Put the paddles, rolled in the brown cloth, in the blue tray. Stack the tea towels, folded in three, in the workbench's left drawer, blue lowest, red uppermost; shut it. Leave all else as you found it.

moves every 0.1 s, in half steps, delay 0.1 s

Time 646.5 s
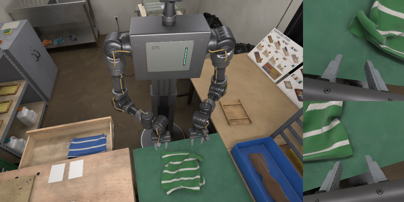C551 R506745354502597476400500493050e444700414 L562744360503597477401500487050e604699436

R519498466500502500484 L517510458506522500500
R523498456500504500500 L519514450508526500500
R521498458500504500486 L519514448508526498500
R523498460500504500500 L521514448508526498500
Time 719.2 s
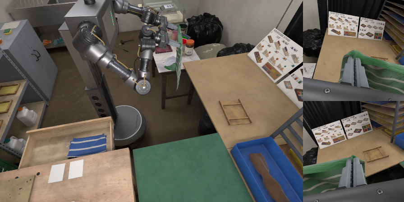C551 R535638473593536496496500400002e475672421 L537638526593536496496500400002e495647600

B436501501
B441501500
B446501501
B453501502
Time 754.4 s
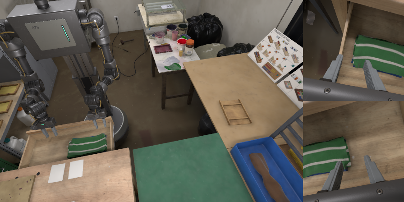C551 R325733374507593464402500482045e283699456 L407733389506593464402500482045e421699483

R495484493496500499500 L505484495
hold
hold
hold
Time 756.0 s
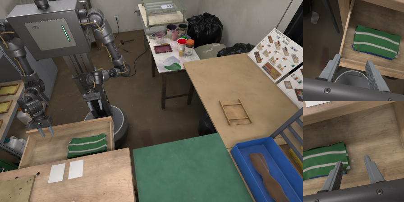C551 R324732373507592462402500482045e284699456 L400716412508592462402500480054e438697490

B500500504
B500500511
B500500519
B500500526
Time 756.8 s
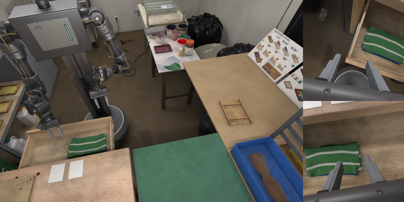C551 R345732372513592463406500467045e292699447 L413716421514592464406500465054e440696504

L499500502 B500500559
L501500503 B500500565
R502500501 B500500570
B500500572
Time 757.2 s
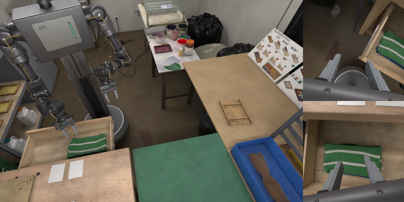C551 R367732373518592466412500452045e301699440 L427717434519592467413500450054e440696517

B500500577
R500498500 B500500581
B500500582
B500500583
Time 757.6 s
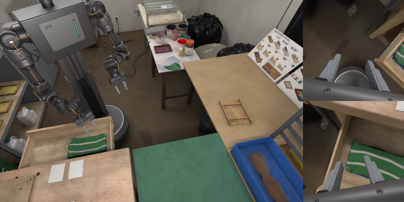C551 R398732383526592471426500433045e317699432 L441716456527592472427500431054e435696539

B500500584
B500500583
R500500500 B500500581
B500500581
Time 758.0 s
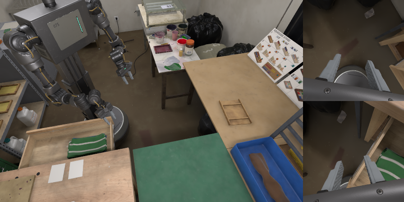C551 R431732403533592480448500415045e342699427 L452716485533592481450500414054e421696566

B500500579
B500500576
B500500572
B500500569
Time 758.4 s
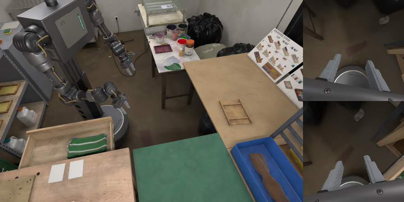C551 R451732423536592487466500406045e356699428 L454717507537592488468500405054e409696578

B500500563
B500500556
B500500551
R498500498 B500500545
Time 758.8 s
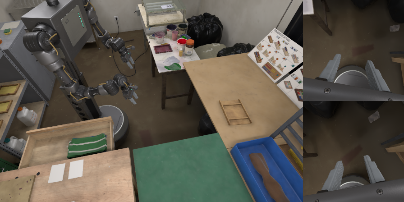C551 R464732444538592494484500401045e372699432 L452716528538592495486500401054e394696590

L500500498 B500500538
B500500530
R500500498 B500500523
B500500515
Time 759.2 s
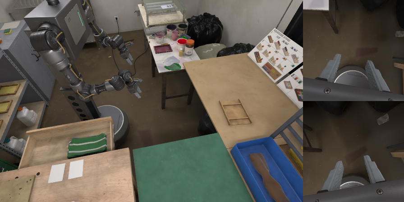C551 R470732457539592498495500400045e380699436 L450717539539592499497500400054e384696595

R500500498 L500500498 B500500508
B504500502
B513500500
L504500500 B526500499
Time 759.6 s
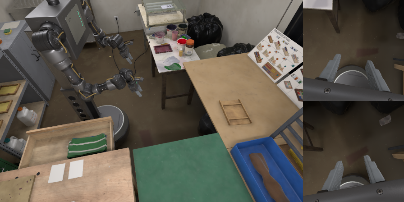C551 R473731460539592499497500400045e385699437 L450716541539592500499500400054e384696596

B538500499
B548500499
B556500499
B561500499
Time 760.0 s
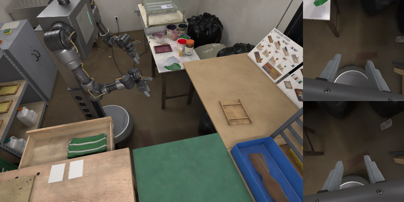C551 R490732459539592499497500400045e398699437 L468716541539592500499500400054e398696596

B563500500
B561500500
B558500500
B552500500
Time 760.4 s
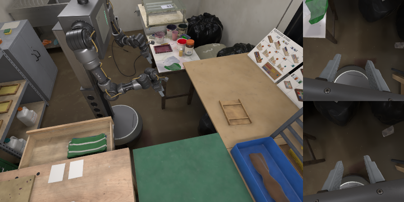C551 R521732459538592499497500400045e431699436 L499717541538592500499500400054e431696595

B543500500
B532500499
B518500500
B508500499
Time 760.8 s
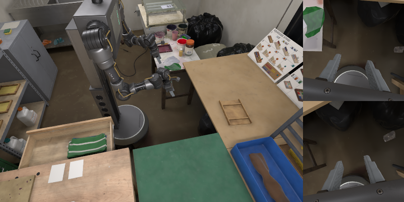C551 R535732459538592499497500400045e444699436 L513717540538592500499500400054e444696595

B506500495
B512500487
B520500479
R508506496 L510504498 B528499471
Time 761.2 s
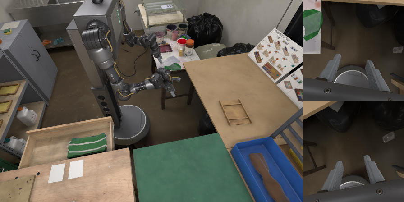C551 R537731454539592497493500400045e448699435 L518716537539592498496500400054e454696594

L510504496 B536499463
L504502496500502500500 B543498458
B549498451
B554497446
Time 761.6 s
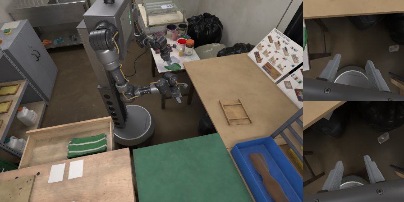C551 R547731439538592493483500402045e454699431 L536716523538592494484500401054e474696589

L504500497 B559497441
B563496438
R501502496 B567496434
B570496432
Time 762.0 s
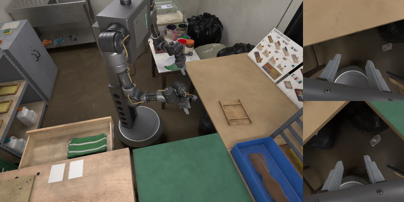C551 R559731408536592485462500407045e468699418 L567716492536592485463500407054e524696567

B569496432
B571495428
B570495430
B568495434
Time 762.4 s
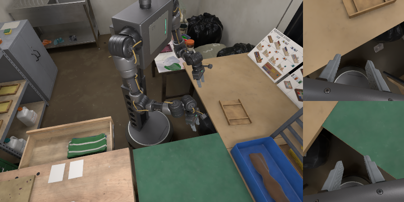C551 R565732374532592478443500418045e478699404 L591717455532592478444500417054e564696538

B567496434
B564496438
B559496441
B556496445
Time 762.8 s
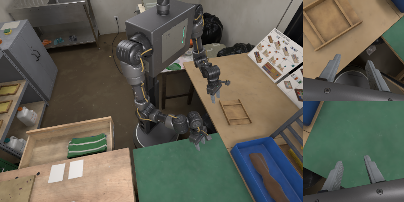C551 R564732343527592472428500430045e485699389 L606717417527592472429500429054e595696503

B549497453
R499498501 B544498459
R500498503 B536498466
L499498504 B529498472
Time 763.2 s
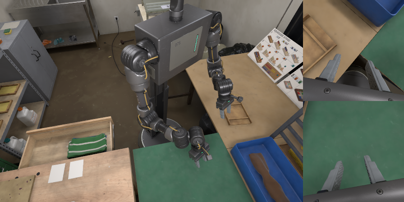C551 R561732321523592469420500440045e488699378 L611717389523592469420500439054e612696477

B521499479
B513499488
R499496504 L498498506 B506499494
hold
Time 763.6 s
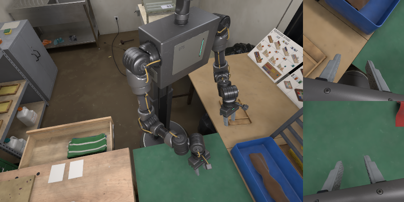C551 R559732315522592468417500444045e488699375 L612717380522592468418500443054e617696468

R500498503
hold
hold
hold
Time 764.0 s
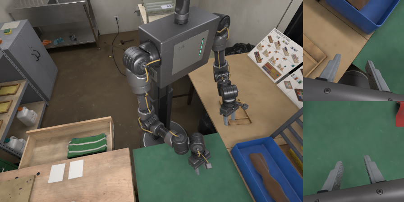C551 R559732315522592468417500444045e488699374 L612716381522592468418500443054e617696468

hold
hold
hold
R495502489503514500500 B500500500
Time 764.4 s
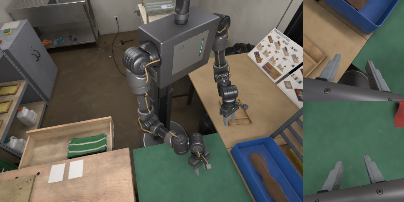C551 R559732315522592468417500444045e488699374 L612716381522592468418500443054e617696468

R490506476504528498500
R487508469504534498500
R488508472506534499503
R490506473506534499500
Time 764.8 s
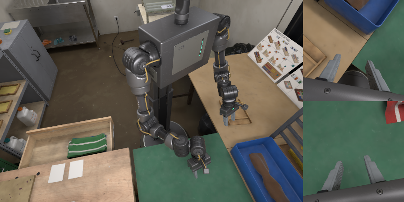C551 R557733310516593467408502462045e487698370 L612716381522592468418500443054e617696468

R490504473504534498500
R488506475504534498500
R488508475506534499500
R490508473506534499500
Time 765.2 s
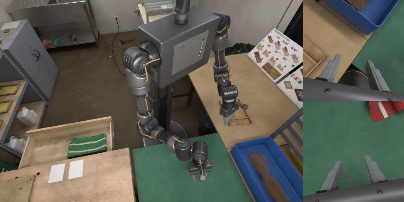C551 R554735303507594468401505490048e488696364 L612716381522592468418500443054e617696468

R490506473504532498500
R488504475504532498500
R488506475506534499500
R490506473506534499500
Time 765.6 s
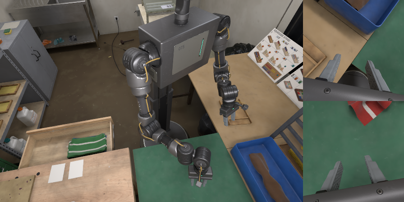C551 R552736298502595470401506513048e490695361 L612716381522592468418500443054e617696468

R488506475504534498500
R488506475504534498500
R488506475504534498503
R490506476506532499500
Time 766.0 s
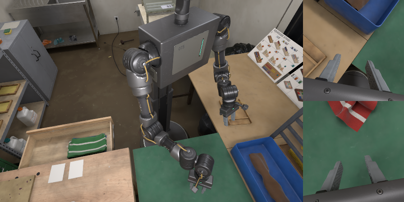C551 R550737293495596474408506538048e493693357 L612716381522592468418500443054e617696468

R490506476506532499500
R491506474504534498500
R491506474504534498500
R490506476506534499500
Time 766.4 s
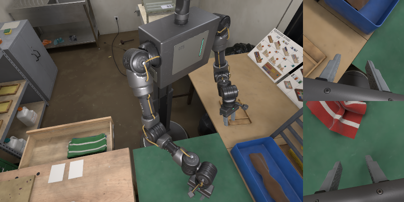C551 R547739286490598480422505563051e497690352 L612716381522592468418500443054e617696468

R490506476506534499500
R490506476504532498500
R490506476504532498503
R491506474504534498500
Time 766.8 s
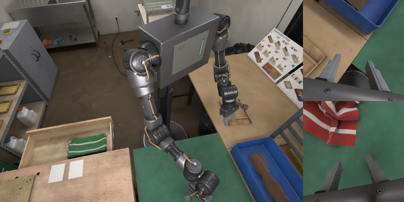C551 R545741281487598487441503580051e501686347 L612716381522592468418500443054e617696468

R493506475506534499500
R491506474506534499500
R492506477504532498500
R495504487501518498500
